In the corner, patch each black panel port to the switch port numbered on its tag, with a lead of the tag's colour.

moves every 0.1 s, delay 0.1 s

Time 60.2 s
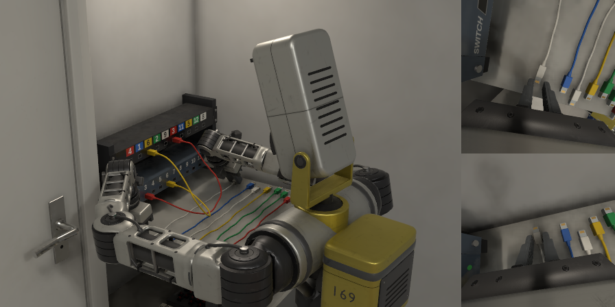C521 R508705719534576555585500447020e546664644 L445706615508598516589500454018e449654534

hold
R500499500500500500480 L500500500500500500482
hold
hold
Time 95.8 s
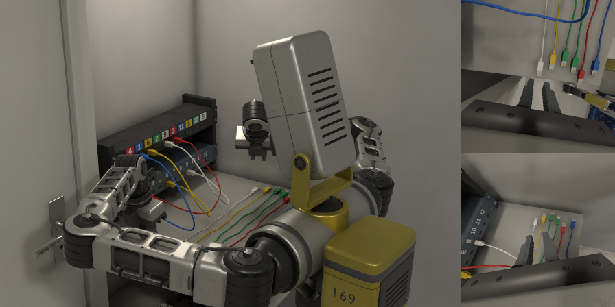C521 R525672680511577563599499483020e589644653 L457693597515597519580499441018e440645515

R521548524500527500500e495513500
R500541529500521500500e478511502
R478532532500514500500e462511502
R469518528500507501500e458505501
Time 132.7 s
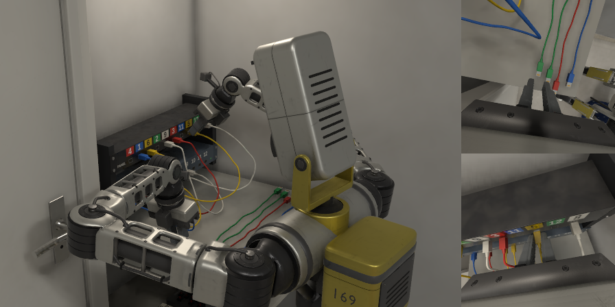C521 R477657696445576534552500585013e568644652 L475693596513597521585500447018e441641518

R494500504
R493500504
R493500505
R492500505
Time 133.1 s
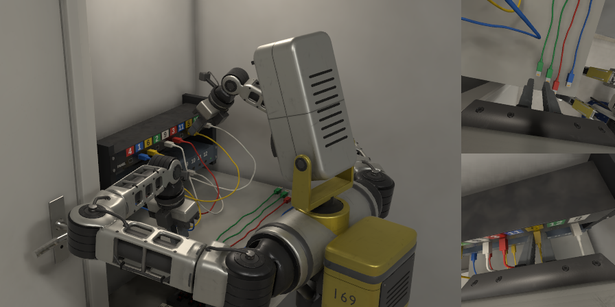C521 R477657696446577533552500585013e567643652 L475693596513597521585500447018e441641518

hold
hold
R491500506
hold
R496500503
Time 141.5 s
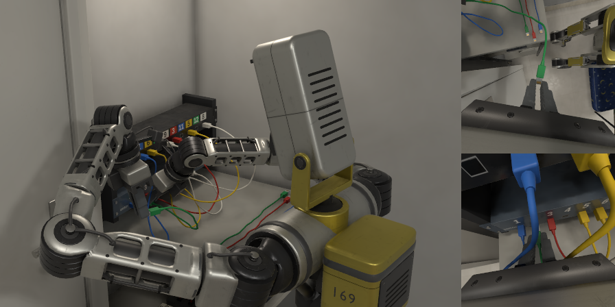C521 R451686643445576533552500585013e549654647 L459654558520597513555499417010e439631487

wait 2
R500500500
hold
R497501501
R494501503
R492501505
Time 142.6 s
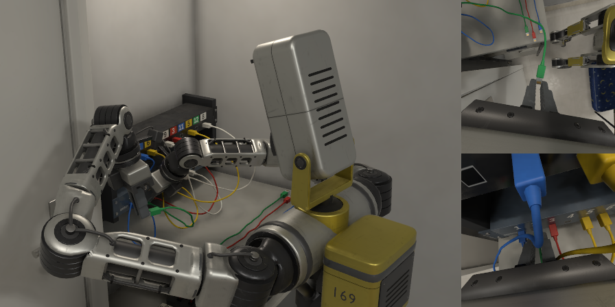C521 R447687644444576534552500585013e547654645 L459654558520597513555500417010e439631487

R495501504
R494501504
R494501505
R494501505
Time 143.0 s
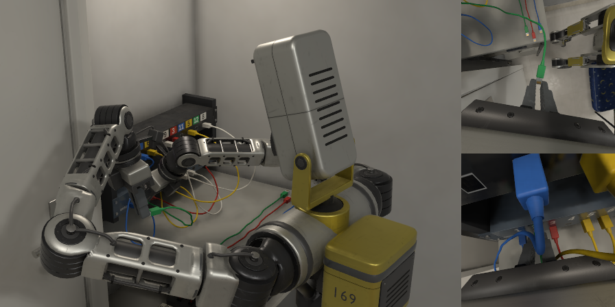C521 R446687645445576534552500585013e546654645 L459654558520597513555500417010e439631487

R494501504
R494501504
R493501505
hold
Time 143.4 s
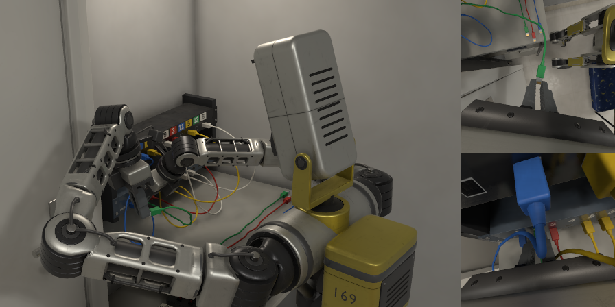C521 R446687645445576534552500585013e545654645 L459654558520597513555500417010e439631487

R492501506
hold
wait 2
R497501502
R501501500500500501510
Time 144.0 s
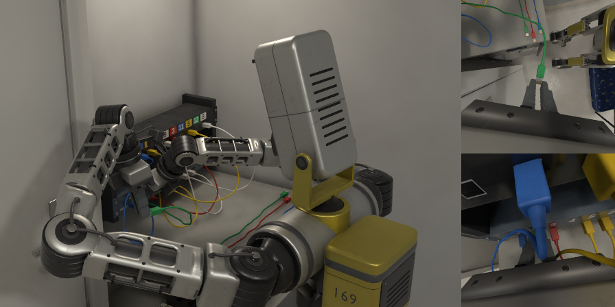C521 R446687645445577534552500585013e545654644 L459653558520597513555500417010e439631487

R502501499500500501507
R503498499 L500500500
R507489495
R514478491499500499500
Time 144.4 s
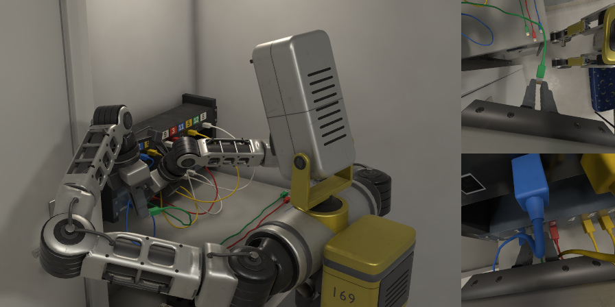C521 R446687645444576534552500585020e546654645 L459654558520597513555499417010e439631487

R523465485
R530457481499500499505 L501500502
R533454479e515476505 L507501511500502500500
R535454478500499499500e515476504 L514503522500503500500
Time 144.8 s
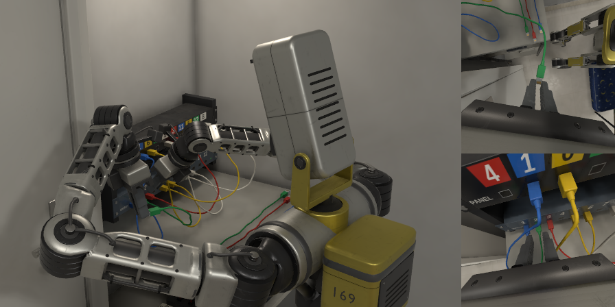C521 R454676641445576533552501585020e551649647 L459654558520597513555499417010e439631487

R537457476500495499500e518479504 L521504535500504500500
R538462474500490499500e523482505 L527505545501505500500e506492543
R536472474500483500500 L530506549501506501500e510492549
R534482474500477500500 L530506549501506501500e514493550
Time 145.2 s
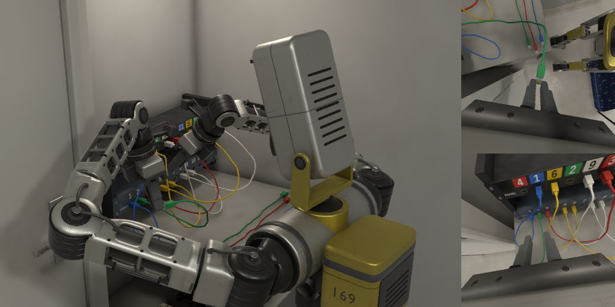C521 R469657631444577531548500588025e559640649 L465655570521597512551499414010e440629501

R530490475500473499500 L529506549501506500500e517496549
R527495476499472499500 L528505547501505500500e520497546
R526496477499472500500 L523504538501504500500e519498538
R526496477500473500500 L516503527501503500500e515499526
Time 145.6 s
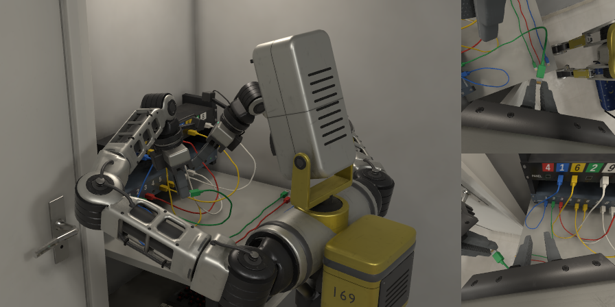C521 R484650619436577507511500599025e572640652 L479658593522597510542500409010e447627522

R525496477500473500500 L508502514
R522499477500474499500
R508511479500479499500 L500500500500500500500
R492524480500486500500
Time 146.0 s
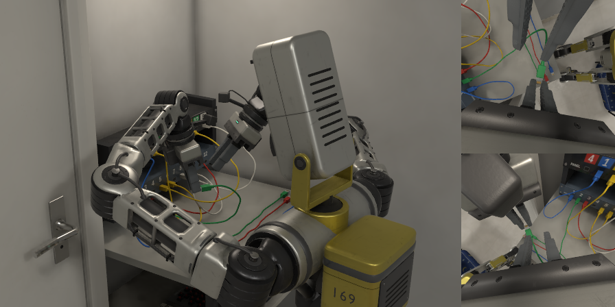C521 R495648610439577482472500596025e580644653 L484659601522597510540501408010e451627529

R485526486499493500500
R487519492
R492511497
R496505499500501500475
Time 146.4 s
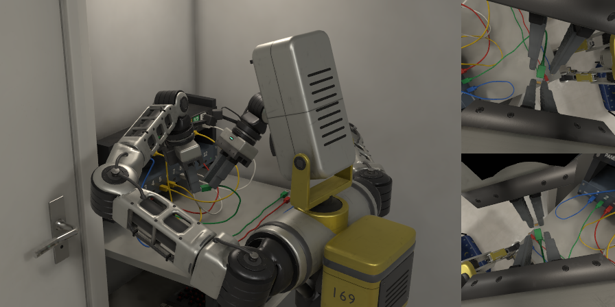C521 R491657604442577474460500591025e576649653 L484659600522597510540500408010e451627529

hold
R500500499500500500500
hold
hold
R500500500
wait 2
L500500501500500500510
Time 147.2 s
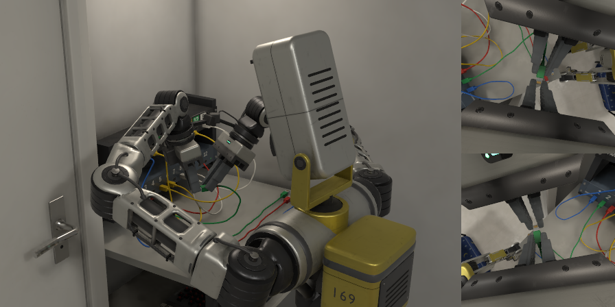C521 R490659603441577474460500592013e575649653 L484659600522597510540500408010e451627529

L500500501500500500508
L500500500
hold
L494500497
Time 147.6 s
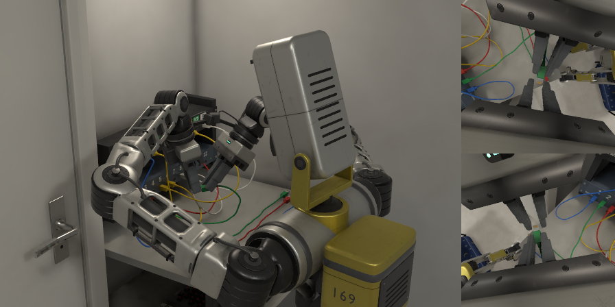C521 R490659603441577474460500592013e575649653 L484659601522597510540500408018e451627529

L484501493
R502494504500502500500 L480511486500495500500
R506485512500504500500 L486527480500486500500
R504481524500511500500 L495540476500479500500
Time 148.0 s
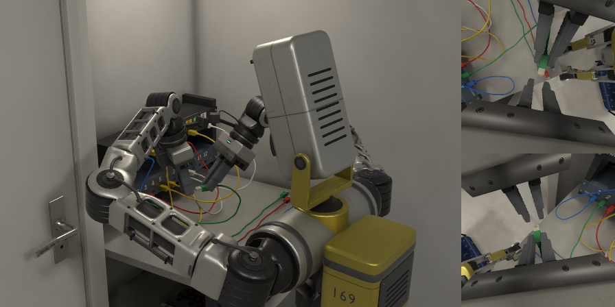C521 R490658604441577475461500592013e576649653 L478661597522597511542500409018e448628525

R498486536500520500500 L503546476500476500500e483515469
R493492543500526500500 L506548477500476499500e487514473
R492494545500529500500 L507547478500476499500e489514475
R491494545501529500500 L506541480500479500500
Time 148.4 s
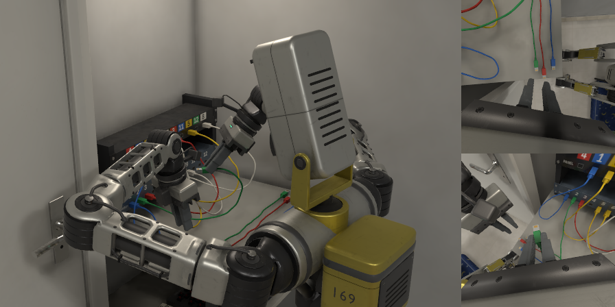C521 R490652615437577487480501598013e579646653 L478677589517597516566501425018e441635512

R491494545501529500500 L505530485500484500500
R490495546500529500500 L503519491500490500500
R487497548500529500500
R480502546501524500500e481493498 L500502499
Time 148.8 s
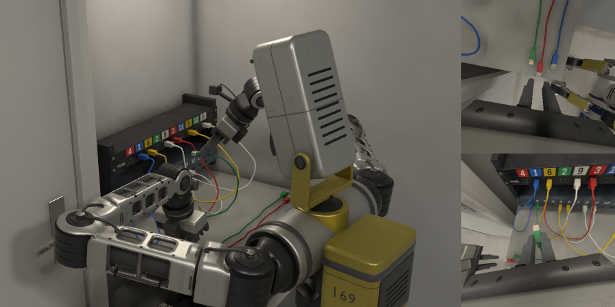C521 R486649637439577517528501596013e577643653 L481693581512597521585501447018e438640507

R471509540501516500500
R465514534500508500500
R462518528500503500500
R466515521
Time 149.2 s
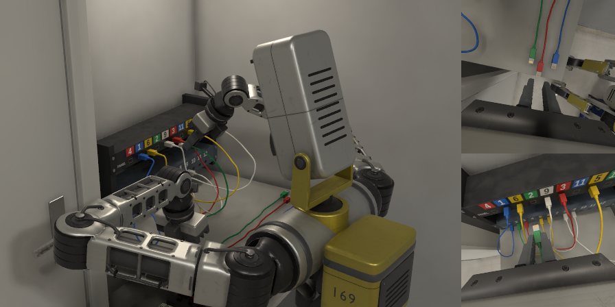C521 R474652654446577533552501585013e567642652 L481693581512597521585501447018e438640506

R474509515
R484504509
R493502503
hold
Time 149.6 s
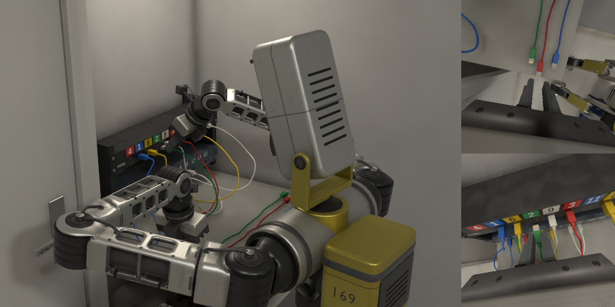C521 R463657661446577533553500585013e559643650 L481693581512597521585501447018e438640506

hold
hold
R498500501
R495501502501500501500
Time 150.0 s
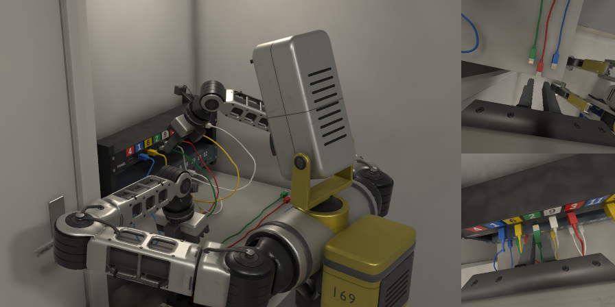C521 R463657661446577533552500585013e558644650 L481693581512597521585501447018e438640506

R494502502502499502500
R494502503
R494500504
R494500503
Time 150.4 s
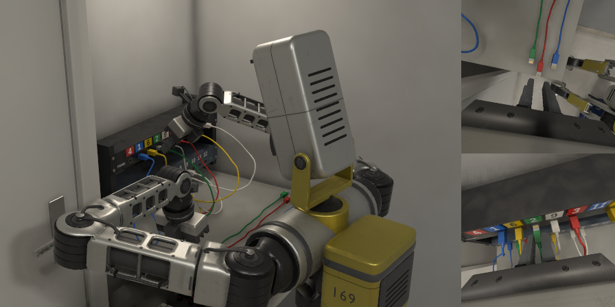C521 R460658663444575534552500586013e557644650 L481693581512597521585501447018e438640506

R495499503
R495499503
R495499503
R495500502
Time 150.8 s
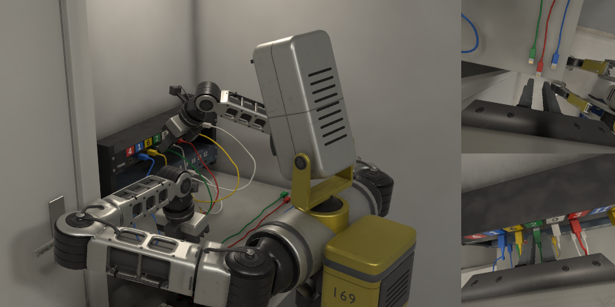C521 R459658664445576534552500586013e556644649 L481693581512597521585501447018e438640506

R495500503
R494500503
R493500504
hold
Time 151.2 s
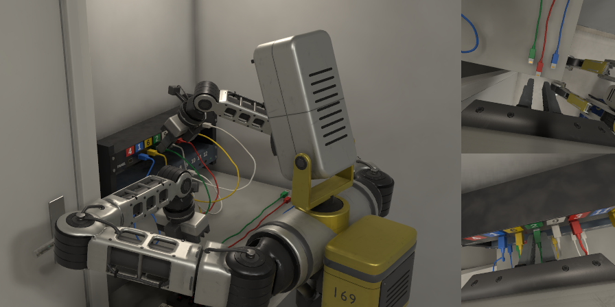C521 R458658664445576534552500586013e555644649 L481693581512597521585501447018e438640506

R494500503
R494500503
R493500504
hold
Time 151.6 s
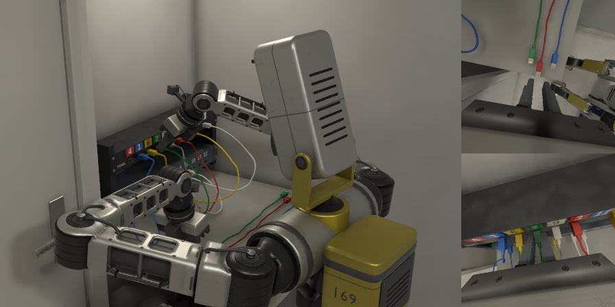C521 R458658664445577534552500585013e554644648 L481693581512597521585501447018e438640506

R494500504501500502500
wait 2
R492500504
hold
R496500502
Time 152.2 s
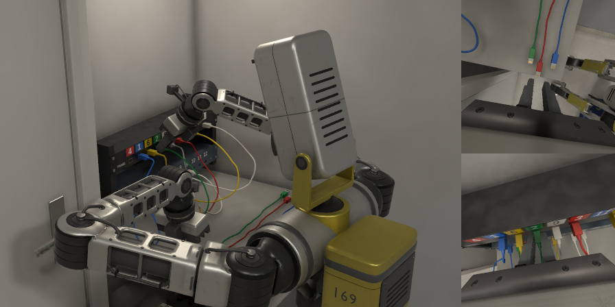C521 R458658664446577533552500585013e553643648 L481693581512597521585501447018e438640506

R500500500501500502510
R501500499501500502507
R503499498
R509489495
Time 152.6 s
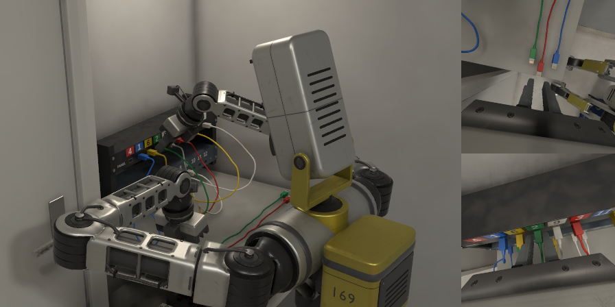C521 R458658664444576534552500585020e554644649 L480693581512597521585501447018e438640506

R519479490500500500500
R534473486499504499500
R547475487499510499500
R557487494500518499500
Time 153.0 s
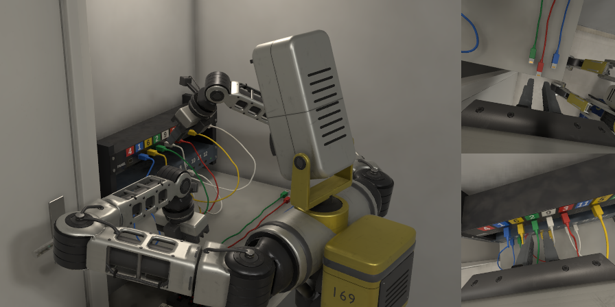C521 R468649660446576536556500583020e559641650 L481693581512597521585501447018e438640506

R563501502500524499500e536496505
R565508507499528500500
R566510507499529500500
R565510507500529499500e538497500
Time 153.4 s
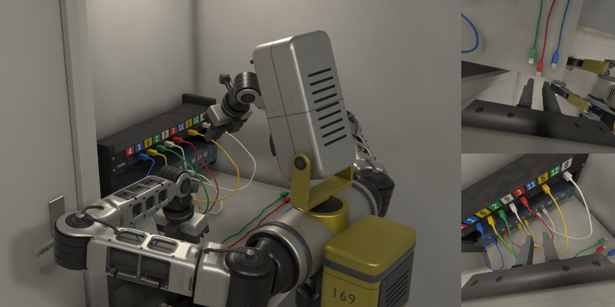C521 R495649661462576552581501559020e575640652 L481693581512597521585501447018e438640506

R564511507500529499500e539489496
R561515509499529499500e537490494
R556521511499528500500e533499494
R547529514499528500500
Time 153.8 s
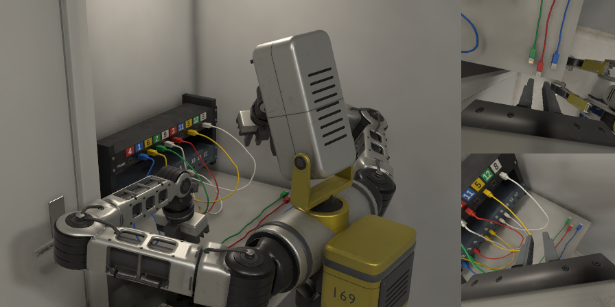C521 R521654664486576563598500521020e591638651 L481693581512597521585501447018e438640506

R539537517500529499500
R530547520500528499500
R523553522500527499500
R518555523500527500500
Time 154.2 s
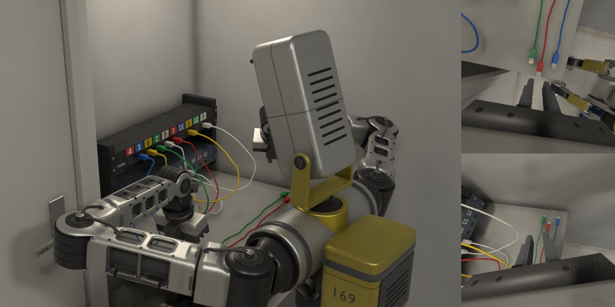C521 R536671672513576563598500480020e598643651 L481693581512597521585501447018e438640506

R514554522500525500500e493513503
R511545518500520500500e492510502
R508532513500515500500e494507502
R504516507
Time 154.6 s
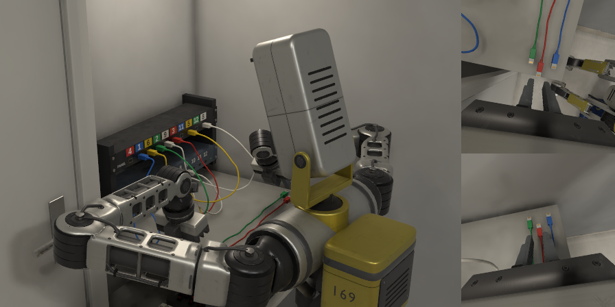C521 R542692681534576555586500448020e596649651 L481694581512597521585501447018e438640506

R501505502500502501500
hold
R500499500500500500500
R500499500
R500502501 L500501500
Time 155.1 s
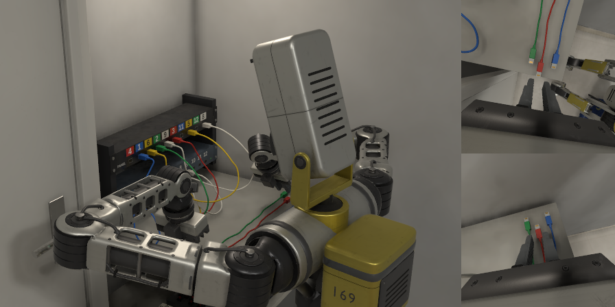C521 R543695682536576554583500445020e595650652 L481693581512597521585501447018e438640506

R503512504500498500500 L501509501499499499500
R506523508499496500500 L502519502
R506525509 L502525503
R505519507 L502524502
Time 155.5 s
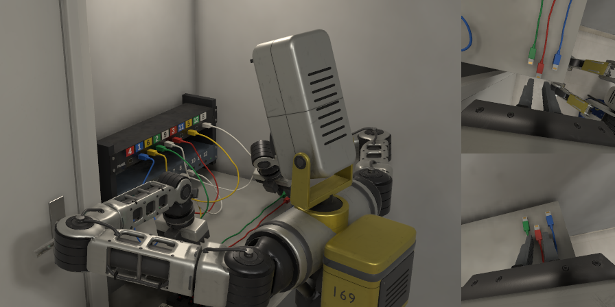C521 R544700684534577554585500447020e597651651 L481697581513597520585500448018e438642507

R502510504 L501519502
R501503501 L501513501
L501506501
L500502500
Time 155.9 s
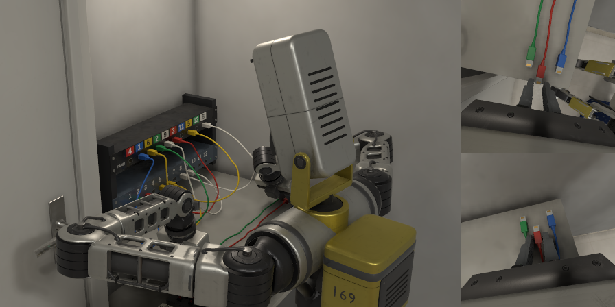C521 R545705686534577554585500448020e598653651 L482706582513597520585500448018e438646509

R500500500
R500500500500499500480 L500500500500500500482
hold
hold
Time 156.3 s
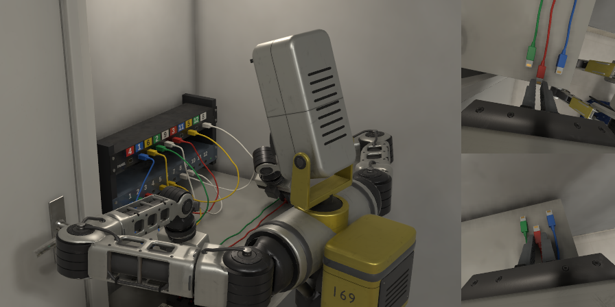C521 R545705686533577555586500448013e598653651 L482706582513597520585500448010e438647509

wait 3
R502486498 L502485499
R503470496500498500500 L505469498
R502455492500491500500 L506453499500501500500e503474500
R498450489500483500500e518487494 L504445499500503500500e505469500
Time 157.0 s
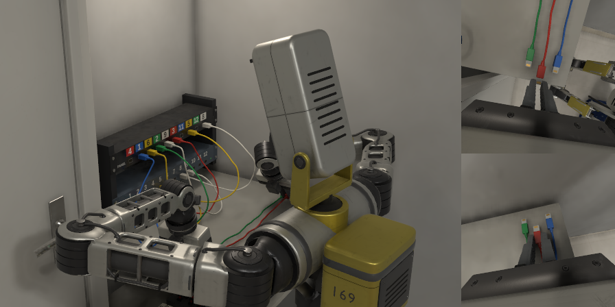C521 R546701685533577555586499449013e600651651 L482702582513597520585500448010e438644509

R488455484500477500500e513487495 L499448498500505500500
R475464479501473500500 L494459496500507500500
R464475475500472500500 L490471495499508500500
R458481471500472500500 L488477494500508500500
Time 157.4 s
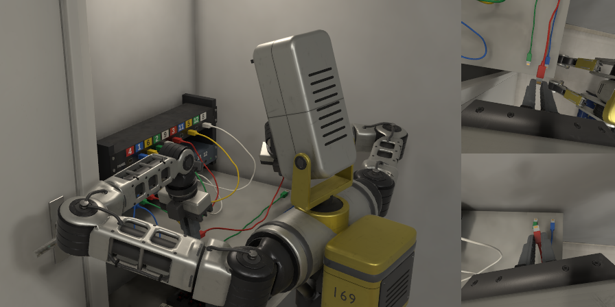C521 R541680678513577563598500479013e605646649 L483679581514597520582500442010e440633507

R456483470500472500500 L488480493500508500500
R455483469500471500500 L487481493500508500500
R455484470500471500500e481490504 L487481493500509500500
R455484470500472500500e480490504 L487481493500509500500
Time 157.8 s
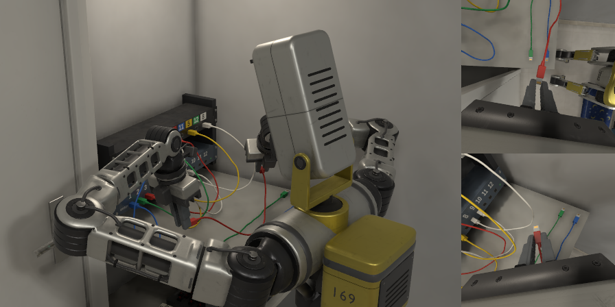C521 R525673667490577564599500515013e598644651 L478671578516597518575499434010e439631504

R456484469500472500500e480490503 L487481493500508500500
R456484469499472500500 L488481493500508500500
R455484470499472500500 L488481493500508500500
R453487473500472501500 L487481493500508500500
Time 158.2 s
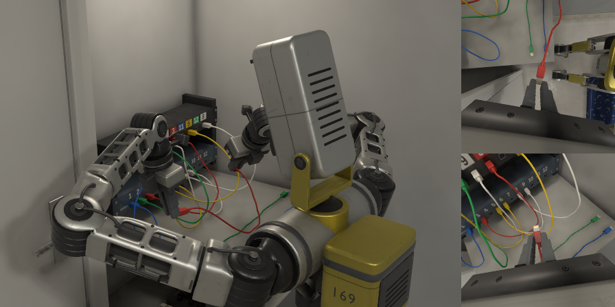C521 R504665652463577552581499559013e588639652 L472661575519597515565499424010e439630501

R451499482500476501500 L489484494500507500500
R452512493500482500500 L492488496500506500500
R458523505500489500500e478507501 L495493498
R466530513500495501500
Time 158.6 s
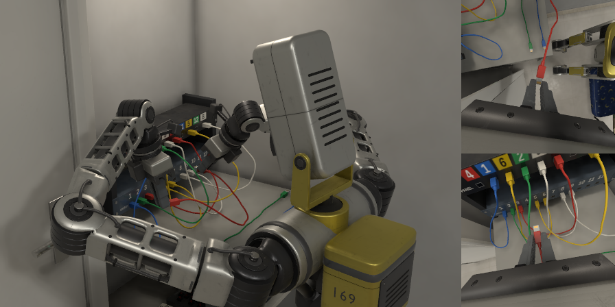C521 R484664643447577536556500583013e576639652 L468654572520597514556500417010e440629500

R471532517
R473533518
R473532519
R474530518 L500500500
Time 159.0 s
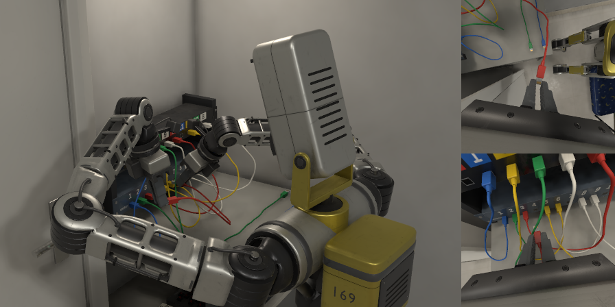C521 R470677649445577533552500586013e568644652 L467654572521597513556500417010e440628500

R478521516
R483512513
R490504508
hold
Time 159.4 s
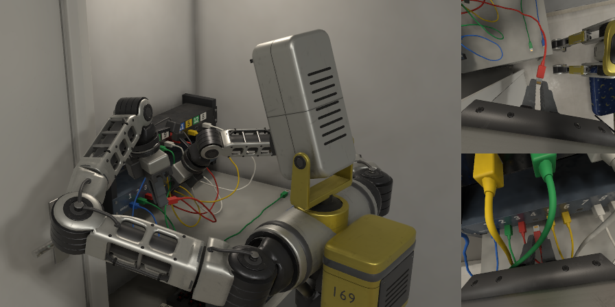C521 R460686655445577533552500585013e561649651 L467654572521597513556500417010e440628500

R500500501
hold
hold
hold
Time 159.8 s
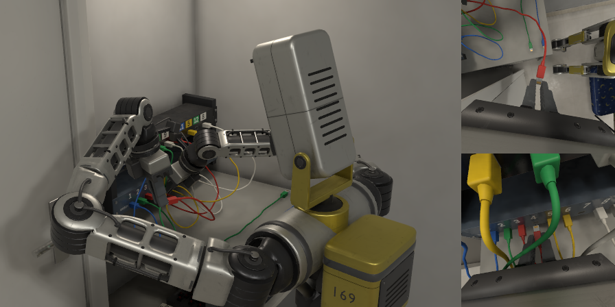C521 R459686656445576534552500585013e560649651 L467654572521597513556500417010e440628500

hold
hold
hold
hold
R498500501
